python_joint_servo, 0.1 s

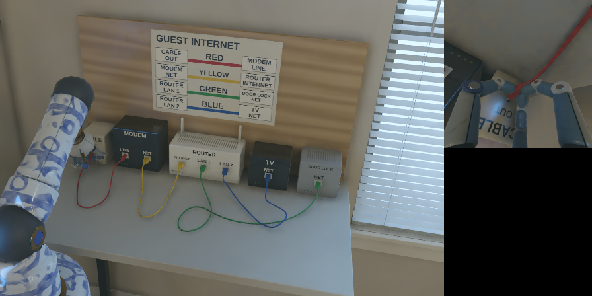R joints 5 54 32 85 -77 31 -18, 718 144 31, 56 -1 -83, 0 100 -1, 7, tips 0 -13 132, 8 8 131, -3 9 131. Torso joints 504. Base. Camera -616 -497 848, 87 12 -47, 16 -99 4
arm.servo_j([0.087, 0.942, 0.566, 1.479, -1.351, 0.543, -0.310])
arm.gripper.move(0.007)
arm.move_thumb(0.000, -0.013, 0.132)
arm.move_index(0.008, 0.008, 0.131)
arm.move_middle(-0.003, 0.009, 0.131)
torso.move(0.504)
base.move(0.000, 0.000, 0.000)

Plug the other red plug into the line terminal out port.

arm.servo_j([0.084, 0.950, 0.568, 1.464, -1.345, 0.547, -0.320])
arm.gripper.move(0.000)
arm.move_thumb(0.000, 0.000, 0.124)
arm.move_index(-0.005, -0.002, 0.120)
arm.move_middle(0.005, -0.003, 0.120)
